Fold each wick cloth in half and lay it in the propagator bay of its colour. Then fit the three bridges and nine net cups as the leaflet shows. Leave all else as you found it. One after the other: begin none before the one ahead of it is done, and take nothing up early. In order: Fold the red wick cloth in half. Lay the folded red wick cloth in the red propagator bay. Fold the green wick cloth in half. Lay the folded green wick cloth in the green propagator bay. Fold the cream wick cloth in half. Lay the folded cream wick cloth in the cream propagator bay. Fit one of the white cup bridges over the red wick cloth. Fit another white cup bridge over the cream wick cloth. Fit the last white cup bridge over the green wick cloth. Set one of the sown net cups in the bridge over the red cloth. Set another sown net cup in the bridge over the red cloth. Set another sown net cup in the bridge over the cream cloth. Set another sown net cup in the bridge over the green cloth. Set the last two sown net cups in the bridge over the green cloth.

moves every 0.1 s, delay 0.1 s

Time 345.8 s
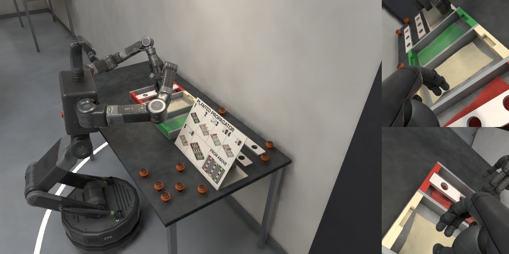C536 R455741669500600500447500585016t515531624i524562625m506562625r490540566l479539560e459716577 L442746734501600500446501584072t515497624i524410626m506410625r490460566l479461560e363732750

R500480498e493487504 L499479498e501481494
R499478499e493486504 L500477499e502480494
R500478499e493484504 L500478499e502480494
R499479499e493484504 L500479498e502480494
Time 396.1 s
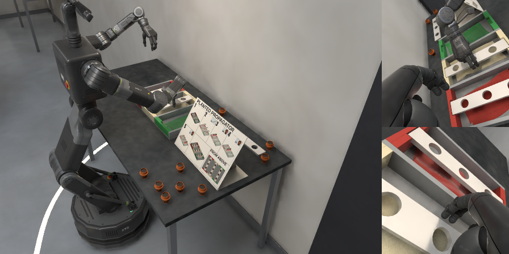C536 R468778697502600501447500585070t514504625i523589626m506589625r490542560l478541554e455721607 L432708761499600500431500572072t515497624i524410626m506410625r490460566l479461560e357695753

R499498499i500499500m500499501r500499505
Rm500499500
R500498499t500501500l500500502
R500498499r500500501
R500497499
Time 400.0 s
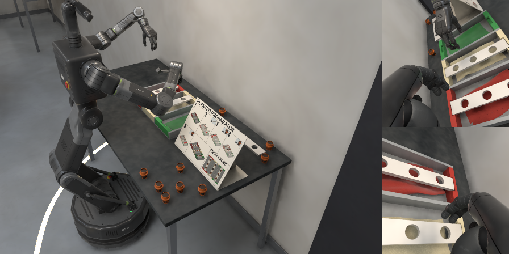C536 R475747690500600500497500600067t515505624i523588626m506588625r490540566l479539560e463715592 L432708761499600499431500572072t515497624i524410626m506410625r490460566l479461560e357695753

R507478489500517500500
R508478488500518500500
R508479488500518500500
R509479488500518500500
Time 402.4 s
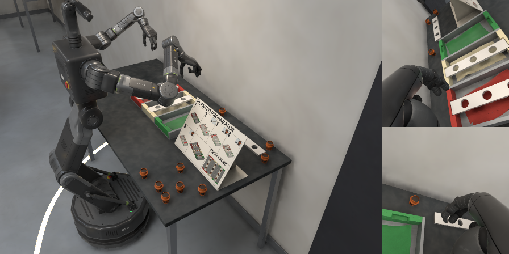C536 R500709660500600500599500514067t515505624i523588626m506588625r490540566l479539560e471698587 L432708761499600500431500572072t515497624i524410626m506410625r490460566l479461560e357695753

R503496495500506500500
hold
R499499499
hold
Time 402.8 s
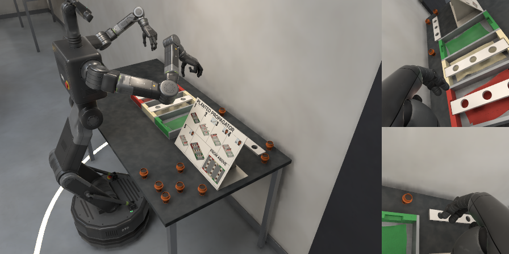C536 R501708659499600500600501507067t515506624i523588626m506588625r490540566l479539560e472695587 L432708761499600500431500572072t515497624i524410626m506410625r490460566l479461560e357695753

hold
B499499500
B498495500
B495490500
B493485500
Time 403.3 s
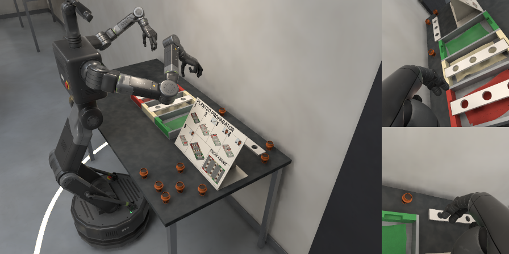C536 R501708658500600500600500507067t515505624i523588626m506588625r490540566l479539560e472695586 L432708760500600499431500572072t515497624i524410626m506410625r490460566l479461560e357695753

B490479500
B488474500
B485469500
B483465500
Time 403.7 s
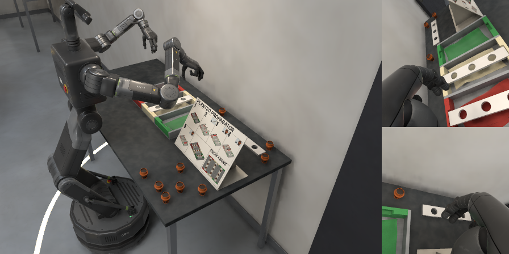C536 R502708647499600500600501507067t515505624i523588626m506588625r490540566l479539560e473695576 L434708749499600500431500572072t515497624i524410626m506410625r490460566l479461560e358695743

B481460501
B479456501
B477452501
B475449500
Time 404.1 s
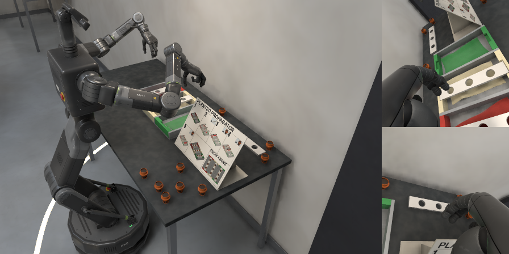C536 R504708628499600500600501507067t515506624i523588626m506588625r490540566l479539560e475695558 L436708730499600499431500572072t515497624i524410626m506410625r490460566l479461560e360695724

B473445500
B472443500
B471439501
B470437501
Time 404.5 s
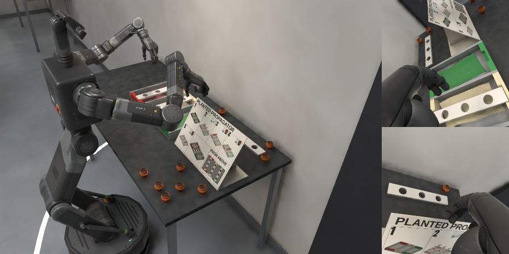C536 R507708601499600500600501507067t515505624i523588626m506588625r490540566l479539560e478695532 L438708703499600499431500572072t515497624i524410626m506410625r490460566l479461560e363695699

B469436500
B468435500
B468434501
B468433501
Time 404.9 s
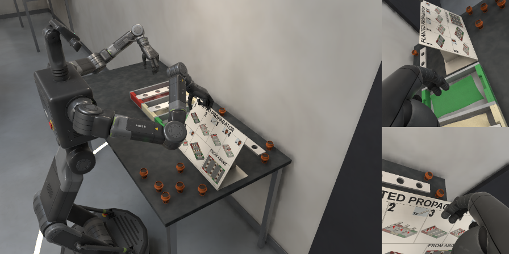C536 R511708570499600500600501508067t515505624i523588626m506588625r490540566l479539560e481695501 L442708672499600500431500572072t515497624i524410626m506410625r490460566l479461560e366695668

B468433500
B468433500
B469435501
B470437501
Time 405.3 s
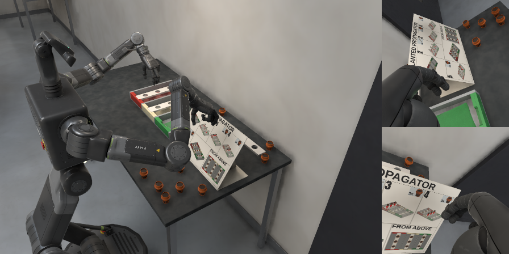C536 R514708538499600500600501508067t515506624i523588626m506588625r490540566l479539560e485695470 L445708640499600500430500572072t515497624i524410626m506410625r490460566l479461560e369695636

B470437500
B471439500
B472442501
B473446501
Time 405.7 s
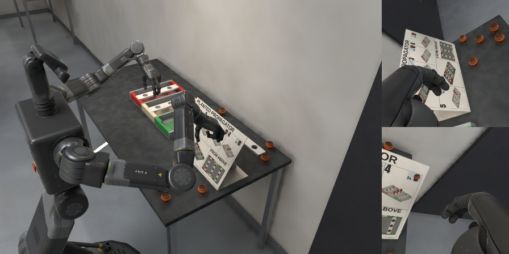C536 R518708509499600500600501508067t515506624i523588626m506588625r490540566l479539560e489695440 L449708610499600500430500572072t515497624i524410626m506410625r490460566l479461560e373695606

B475448500
B477452500
B478455501
B481460501
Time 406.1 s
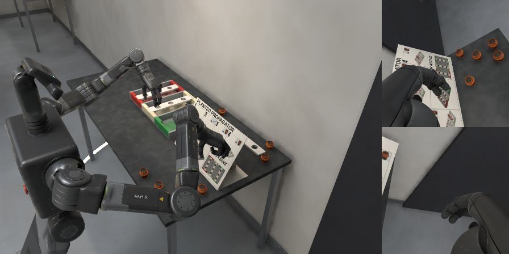C536 R521708484499600500600501508067t515506624i523588626m506588625r490540566l479539560e492695415 L451708586499600500430500572072t515497624i524410626m506410625r490460566l479461560e376695580

B483465500
B485469500
B487474500
B490479500
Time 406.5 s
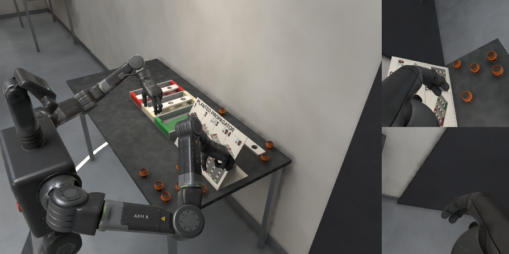C536 R523708468499600500600501508067t515505624i523588626m506588625r490540566l479539560e494695398 L453708570499600500430500572072t515497624i524410626m506410625r490460566l479461560e378695563

B493484500
B495489500
B497494500
B499497502
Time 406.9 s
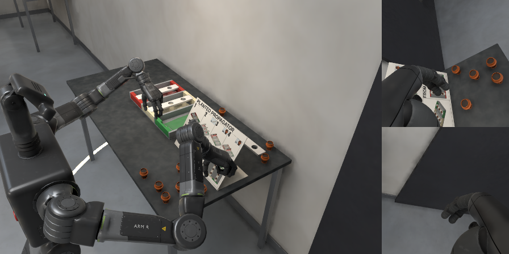C536 R524708461499600500600501508067t515506624i523588626m506588625r490540566l479539560e495695389 L454708563499600500430500572072t515497624i524410626m506410625r490460566l479461560e379695555

B500495507
B500491514
B500485521
B500479527
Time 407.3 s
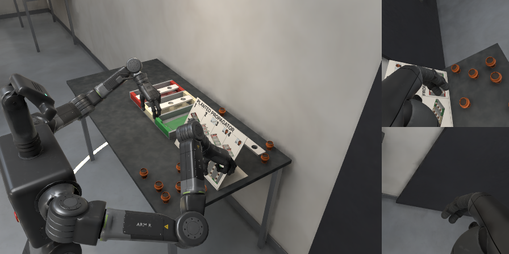C536 R523708464500600499599500511067t515505624i523588626m506588625r490540566l479539560e497695390 L451708564500600499428500569072t515497624i524410626m506410625r490460566l479461560e377695553

B500474533
B500470540
B501466546
B501462551
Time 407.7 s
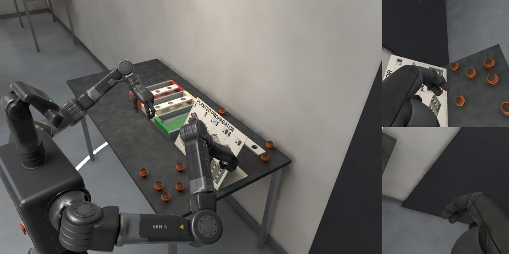C536 R526708468499600500598501522067t515505624i523588626m506588625r490540566l479539560e506695392 L444708559499600500421500561072t515497624i524410626m506410625r490460566l479461560e371695542

B501457557
B502454562
B502451566
B502447571
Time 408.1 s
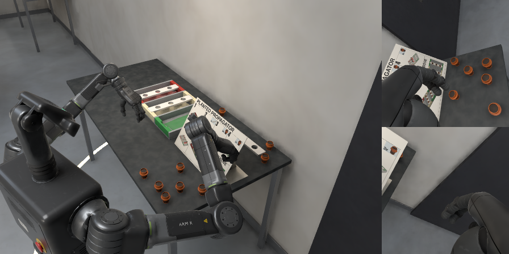C536 R528708478500600500592500539067t515505624i523588626m506588625r490540566l479539560e522695398 L431708553500600499411500547072t515497624i524410626m506410625r490460566l479461560e363695524

B502444574
B503443576
B503441580
B503439583
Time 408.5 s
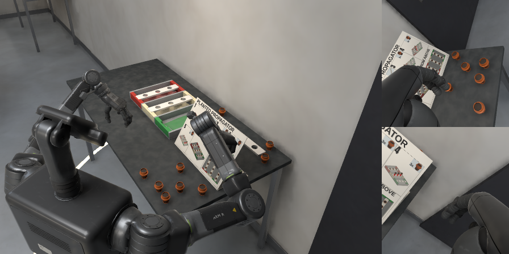C536 R529708489500600500581501558067t515505624i523588626m506588625r490540566l479539560e540695411 L417708541500600499403500525072t515497624i524410626m506410625r490460566l479461560e358695498

B503437584
R501499498 B504436585
B504437584
B503438584
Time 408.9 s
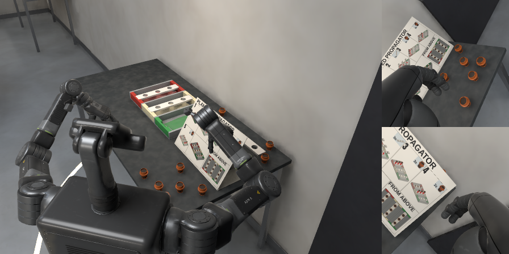C536 R526708503500600500564500577067t515506624i523588626m506588625r490540566l479539560e556695430 L405708524500600499400500500072t515497624i524410626m506410625r490460566l479461560e358695468

B503438583
B504439582
B503441579
B503442578
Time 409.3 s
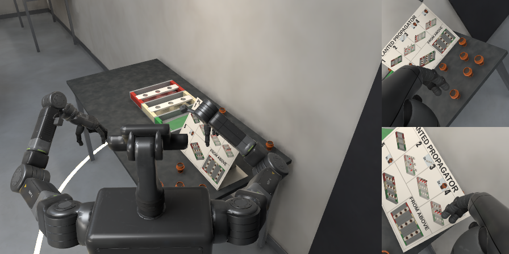C536 R520708515500600499543501590067t515505624i523588626m506588625r490540566l479539560e568695452 L398708506500600499403500475072t515497624i524410626m506410625r490460566l479461560e366695440

B503444575
B502447571
B502449569
B502453563
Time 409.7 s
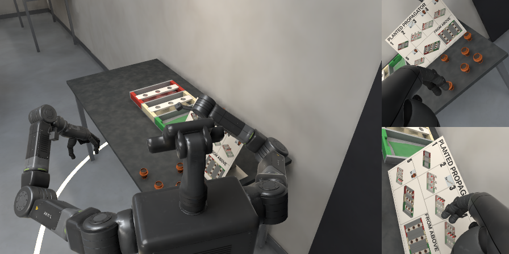C536 R513708525500600499521501598067t515506624i523588626m506588625r490540566l479539560e573695474 L395708488500600499411500454072t515497624i524410626m506410625r490460566l479461560e380695416

B501457557
B501461552
B501464548
B500468543
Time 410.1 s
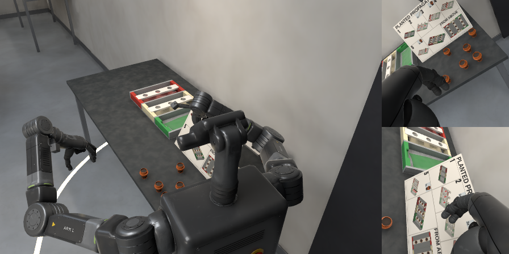C536 R506708531500600499504501600067t515505624i523588626m506588625r490540566l479539560e574695491 L396708474500600499420500440072t515497624i524410626m506410625r490460566l479461560e393695400

B500473536
B500479529
B500483523
B500488515
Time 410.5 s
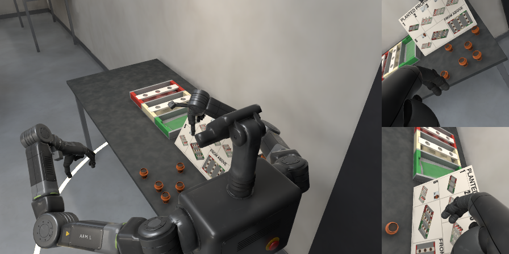C536 R501708533500600499494501600067t515506624i523588626m506588625r490540566l479539560e573695503 L398708466500600499427500432072t515497624i524410626m506410625r490460566l479461560e404695391

B500493509
B501496503
B505491500
B510480500
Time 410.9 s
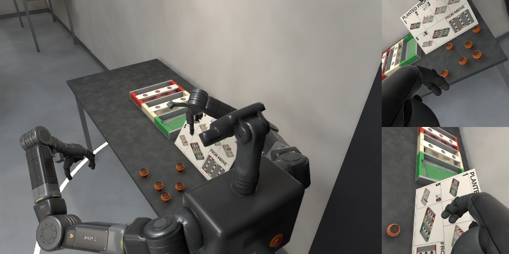C536 R500708534500600500492500600067t515505624i523588626m506588625r490540566l479539560e572695506 L398708465500600500428500430072t515497624i524410626m506410625r490460566l479461560e407695389

B516468500
B522458500
B526450500
B528447501
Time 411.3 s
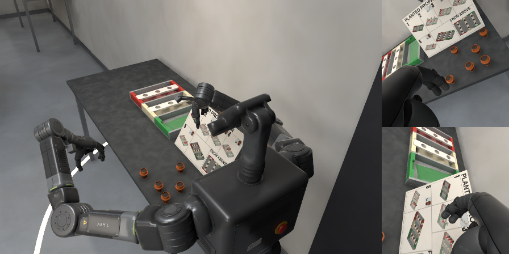C536 R508708549500600500492500600067t515505624i523588626m506588625r490540566l479539560e580695518 L407708479500600500429500430072t515497624i524410626m506410625r490460566l479461560e414695402

B528446500
B527447500
B525452500
B522458501
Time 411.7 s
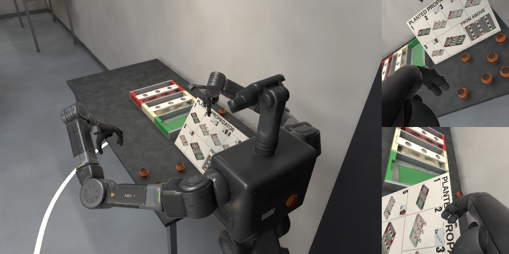C536 R521708572500600499492501600067t515505624i523588626m506588625r490540566l479539560e592695541 L420708503500600499429500430072t515497624i524410626m506410625r490460566l479461560e427695424

B516468500
B511479500
B505491500
hold
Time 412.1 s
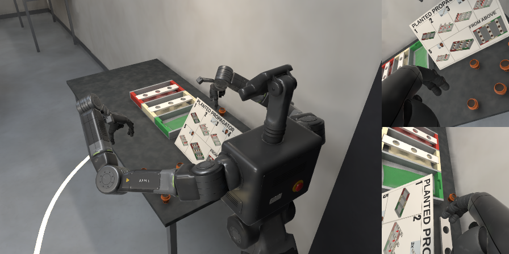C536 R529708585500600499492501600067t515506624i523588626m506588625r490540566l479539560e601695555 L428708515500600499429499430072t515497624i524410626m506410625r490460566l479461560e435695438

hold
hold
R503501503500500500500
hold
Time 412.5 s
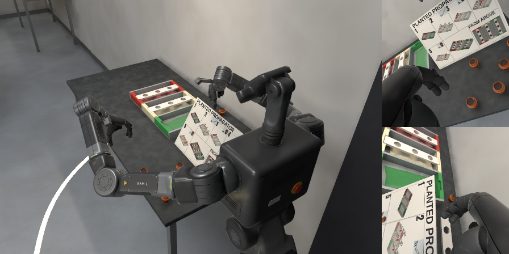C536 R527707583500600500491500600067t515505624i523588626m506588625r490540566l479539560e601695556 L426708513501600500429500430072t515497624i524410626m506410625r490460566l479461560e435695438

R503500502
hold
hold
hold
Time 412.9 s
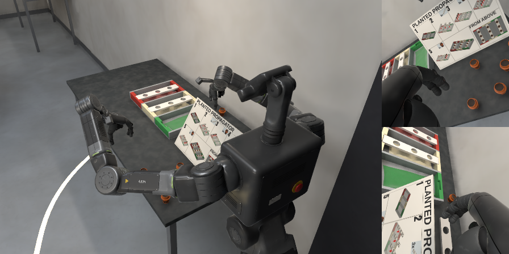C536 R528708584500600500491500600067t515505624i523588626m506588625r490540566l479539560e601695556 L427708514500600499429500430072t515497624i524410626m506410625r490460566l479461560e435695439

hold
R506500503500502500500
R511500506500504500500e509494502
R517500509500507500500e515490503
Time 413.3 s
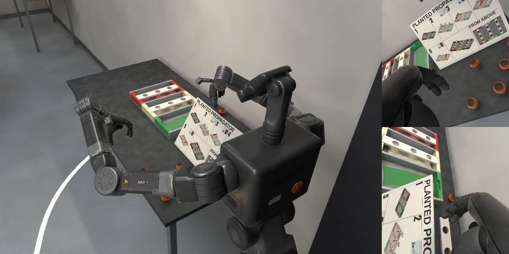C536 R529708584500600500493500600067t515506624i523588626m506588625r490540566l479539560e601695556 L426708514501600499429500430072t515497624i524410626m506410625r490460566l479461560e435695439

R520500512500508500500e518488503
R523501514500509500500e519487503
R525501515500510500500e520487502
R526501515500511501500e519486502
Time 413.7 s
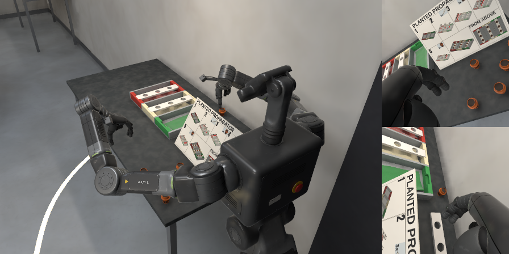C536 R537709589501600500504500600067t515506624i523588626m506588625r490540566l479539560e607691557 L427708514500600499429500430072t515497624i524410626m506410625r490460566l479461560e435695439

R526500516500511501500e518491500
R527501516500511500500e515497499
R527500516500511500500e511498499
R526501515500511500500
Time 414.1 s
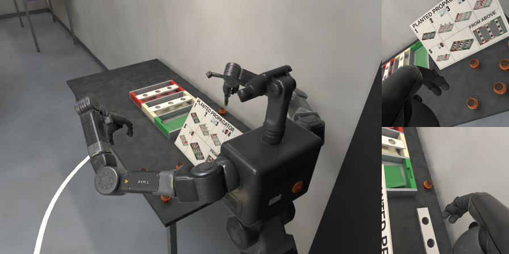C536 R547709596500600500519500598067t515506624i523588626m506588625r490540566l479539560e615687557 L427708514500600499429500430072t515497624i524410626m506410625r490460566l479461560e435695439

R525501515501511500500
R525501515501511500500
R525503515500511500500
R524505514500511500500
